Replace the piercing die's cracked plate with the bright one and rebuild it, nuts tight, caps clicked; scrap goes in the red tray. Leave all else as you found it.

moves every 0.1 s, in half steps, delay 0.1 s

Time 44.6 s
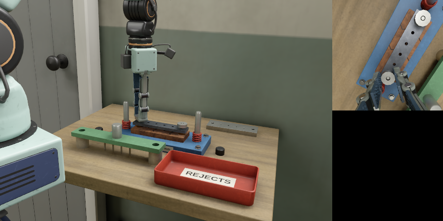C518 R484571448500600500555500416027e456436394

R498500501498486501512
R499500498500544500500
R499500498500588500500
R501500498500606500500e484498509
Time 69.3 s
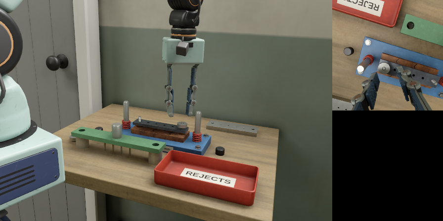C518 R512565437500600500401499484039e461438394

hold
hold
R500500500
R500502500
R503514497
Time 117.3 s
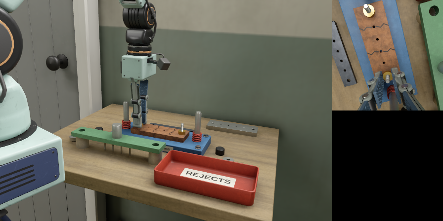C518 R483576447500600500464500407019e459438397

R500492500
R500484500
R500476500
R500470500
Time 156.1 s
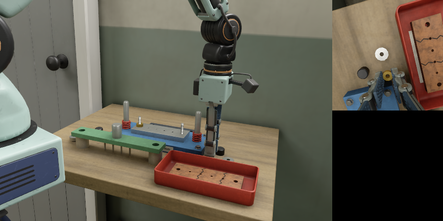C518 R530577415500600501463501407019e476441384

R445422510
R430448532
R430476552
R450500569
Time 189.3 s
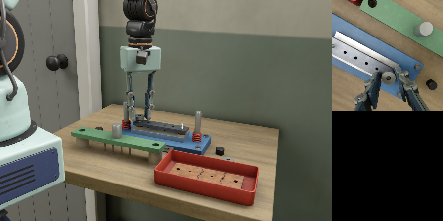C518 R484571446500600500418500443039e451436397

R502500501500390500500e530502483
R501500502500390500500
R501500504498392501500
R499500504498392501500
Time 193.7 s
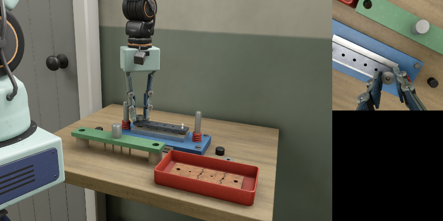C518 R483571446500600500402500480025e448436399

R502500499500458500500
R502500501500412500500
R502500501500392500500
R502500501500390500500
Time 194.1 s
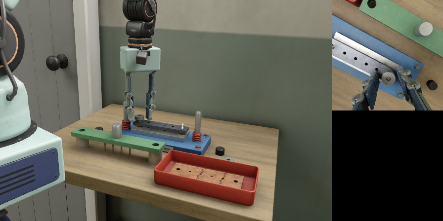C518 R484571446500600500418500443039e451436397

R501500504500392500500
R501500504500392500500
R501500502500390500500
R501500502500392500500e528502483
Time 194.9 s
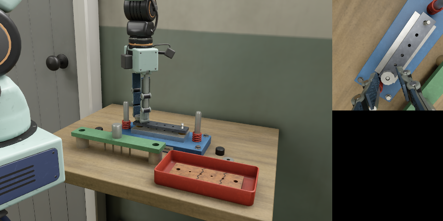C518 R484571448500600500560500420035e461437392

R499500498500542500500
R501500498500588500500
R501500496500606500500
R501500496502610499500
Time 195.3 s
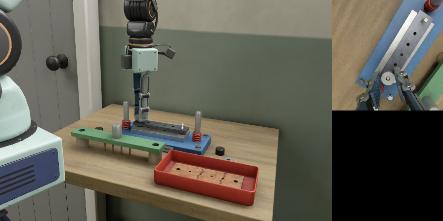C518 R484571447500600500523500403027e458436394

R499500496502610499500
R499500496502608499500
R499500496500608500500e481498508
R499500498500608500500
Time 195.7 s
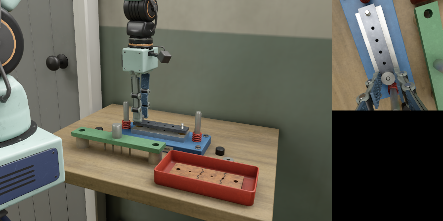C518 R484571447500600500443500418027e453436396

R498500499502610499500
R498498499502602499500
R500498500500562500500
R500498500499522498500
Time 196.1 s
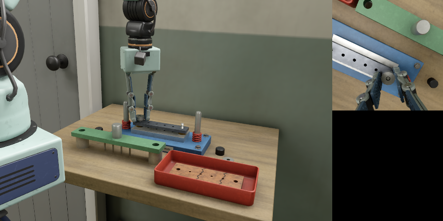C518 R483571446499600500402500480027e448436398

hold
hold
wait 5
R502496501500454500512
R504496501499408498500
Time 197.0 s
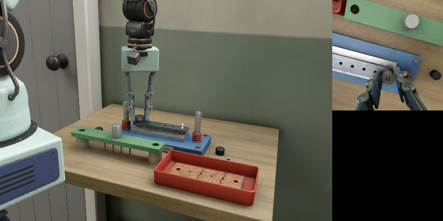C518 R483571446499600500402499479027e449436398

R504498501499392498500
R501502502500392500500
R501502504500392500500
R501500502500390500500
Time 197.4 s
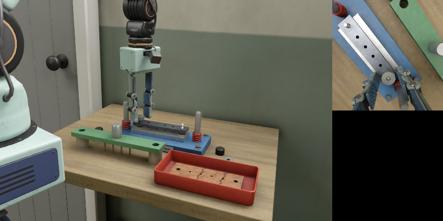C518 R484571447500600500448500415039e454436395

R501500502498390501500
R501500502498390501500e529502485
R499500502500390500500
R499500502500398500461
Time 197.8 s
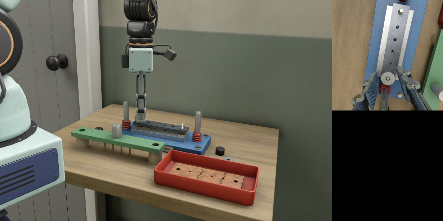C518 R484571447500600500529500404039e460436392

R499500502500438500500
R501500502500486500500
R499500498500542500500
R501500496500588500500
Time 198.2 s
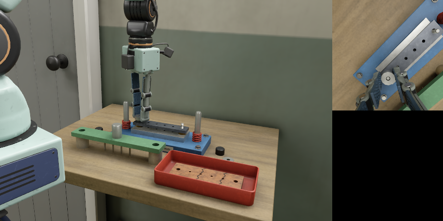C518 R484571448500600500557500418026e460437392

R501500496500606500500
R501500496500610500500
R499500496500610500500
R499500496502610499500
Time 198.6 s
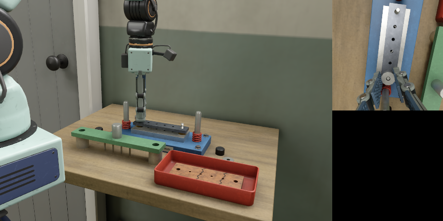C518 R484571447500600500481500402025e455436395

R499500496502608499500
R498500499502608499500e481498508
R498500499502608499500
R498500501502602499500
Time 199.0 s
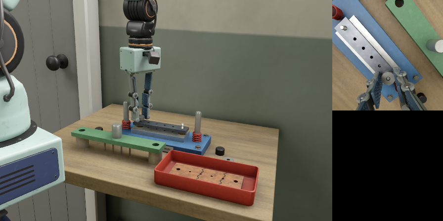C518 R484571446500600500415500448025e450436397

R500498500500564500500
R501498502500516500514
R502498501500458500500
R502500501500412500500
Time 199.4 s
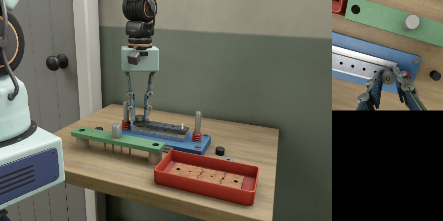C518 R483571446500600500402500478030e449436398

R502502501500392500500
R502500501500392500500
R502500501500392500500
R501500502500390500500
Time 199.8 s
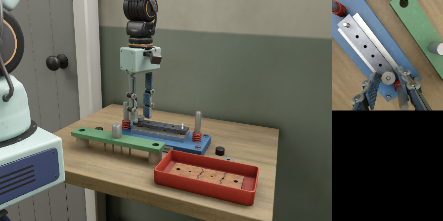C518 R484571447500600500447500415039e454436395

R501500504500390500500
R501500504499392498500e527504486
R499500502499390498500
R499500502498398501461
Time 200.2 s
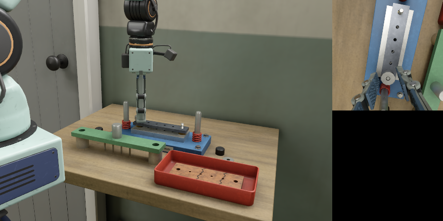C518 R484571447500600500529500404039e459436392

R499500502498438501500
R500500500500486500500
R499500498502542501500
R501500496501588502500
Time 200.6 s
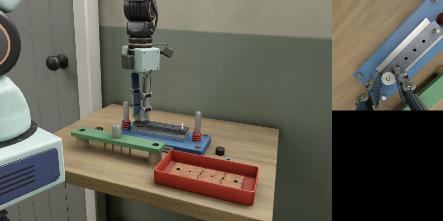C518 R484571448500600500557500418027e460437392

R501500496500608500500
R501500496500612500500
R499500496500610500500
R499500496500610500500
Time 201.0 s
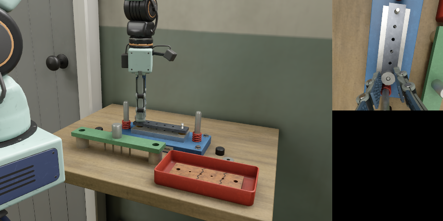C518 R484571447500600500481500402027e455436395

R497500497500610500500
R498500499500608500500
R498500499500606500500
R498500501500602500500e484500509
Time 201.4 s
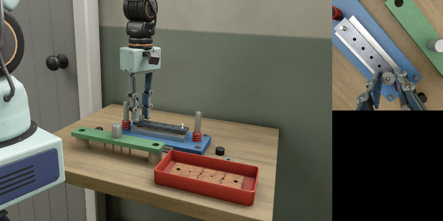C518 R484571446500600500415500448027e449436398

R498498501500564500500
R501498502500514500512
R502498501500456500500
R502500501500412500500
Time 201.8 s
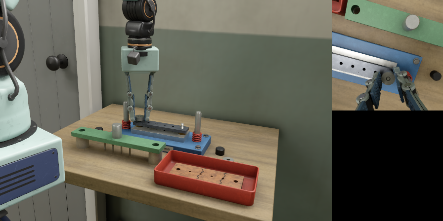C518 R483571446500600500402500478031e449436398

R502502501500394500500
R502500501500392500500
R502500501500390500500
R502500501500390500500
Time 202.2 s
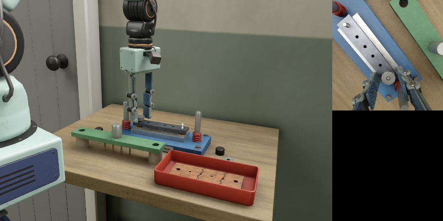C518 R484571447500600500448500414039e454436395

R501500504500392500500
R499500504498390501500
R499500502498390501500
R499500502500400500461
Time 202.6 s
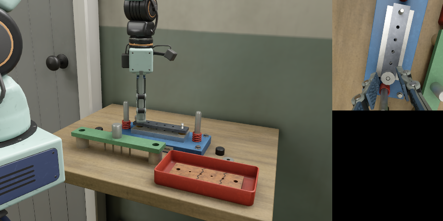C518 R484571447500600500529500404039e459437393

R501500502500440500500
R500500500500486500500
R501500498500542500500e496498501
R501500496500588500500
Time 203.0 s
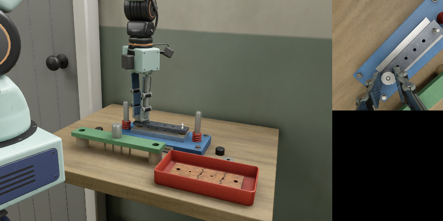C518 R484571448500600500557500418027e460437392

R501500496500606500500
R501500496500610500500
R501500496500610500500
R499500496500610500500
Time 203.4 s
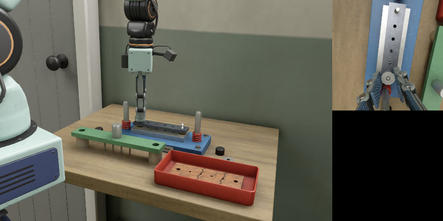C518 R484571447499600500481500402026e455436395

R499500496500608500500
R499500498499608498500
R498500499499608498500
R498500501502600499500
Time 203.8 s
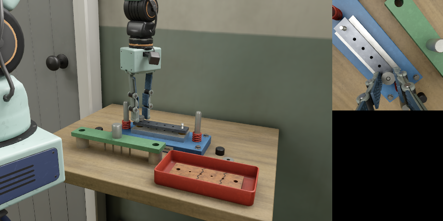C518 R484571446500600500415500448025e450436398

R498500501502564499500
R501500502500516500514
R503500503500458500500e514500492
R502500501499412498500
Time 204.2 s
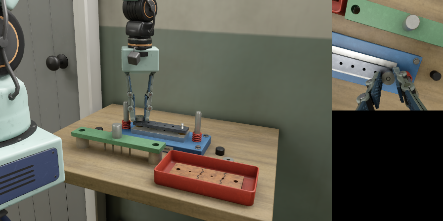C518 R484571446499600500403499478033e449436398

R502498499499394498500
R501500502500392500500
R503500503500390500500
R502500501500398500461
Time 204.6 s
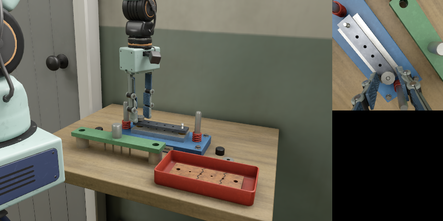C518 R484571447500600500448500414039e454436395

R500500500500438500500
R500502500500478500500
hold
hold
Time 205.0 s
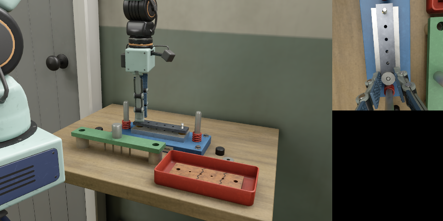C518 R484571447500600501484501401027e455436394

R498502499501546502500
R498502499501586502500
R498502499500564500500
hold
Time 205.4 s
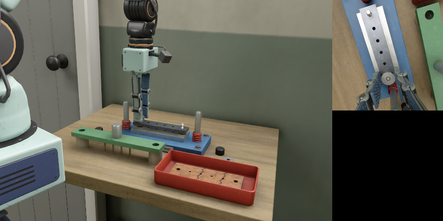C518 R484571447500600501449500414027e453436396

hold
R498502501500502500500
hold
R498502501500510500500
R498502501500548500500e497500505
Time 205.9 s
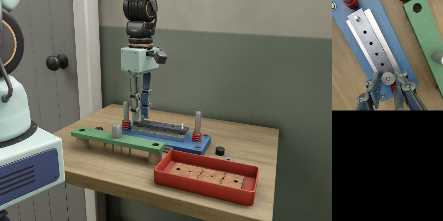C518 R484571446500600500445500416027e453436396

R498502501500580500500
R498502501500560500500
R500500500500524500500
hold
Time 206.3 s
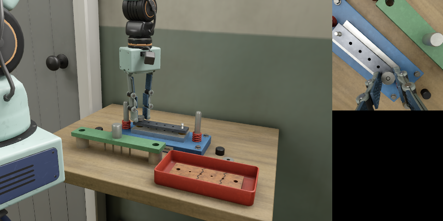C518 R484571446500600500417500444027e451436397

hold
R500500500500548500500
R500500500500586500500
R499500502502560499500
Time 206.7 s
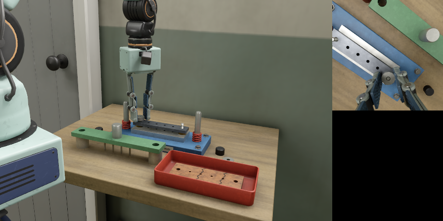C518 R484571446500600500406500467026e449436398

R501500502502522499500
hold
hold
R502500501500504500514
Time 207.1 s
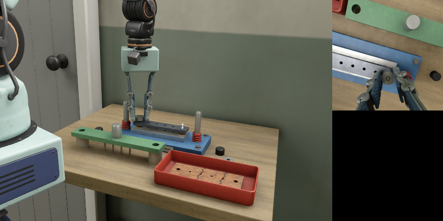C518 R483571446500600500402500483025e448436398

hold
hold
hold
R498498499
